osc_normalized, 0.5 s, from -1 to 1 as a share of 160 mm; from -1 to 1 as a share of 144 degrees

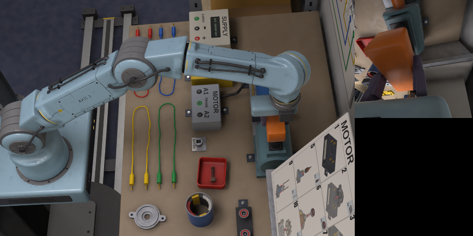R 723 -38 191, 0 -1 -100, 100 0 0, 42. Camera 606 -789 1434, -10 53 -84, 99 0 -11

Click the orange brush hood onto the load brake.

[0.002, -0.003, -0.206, 0.000, 0.000, 0.000, 0.16]
